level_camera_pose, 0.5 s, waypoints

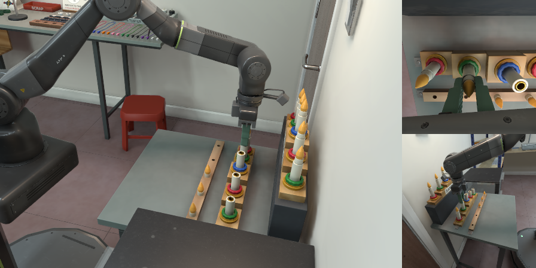R 146 562 847, 0 100 0, -16 0 -99, 17. Base. Camera 680, 2 54 84, 100 -4 0
R537640462500600500484500401017 B500500500

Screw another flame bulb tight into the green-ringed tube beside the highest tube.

R537640462500600500419500441013
